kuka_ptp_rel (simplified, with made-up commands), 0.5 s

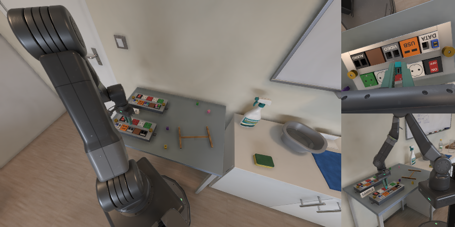R joints 19 42 102 0 42 54, 418 -190 91, -9 3 -100, 95 30 -8, 13. Torso joints 480. Base. Head -43 50. Camera -112 -54 737, 47 -44 -76, -69 -73 0

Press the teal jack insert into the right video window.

PTP_REL {A1 -0.42, A2 -0.36, A3 4.96, A4 -0.39, A5 -3.50, A6 -9.65}
GRIP(0.5)
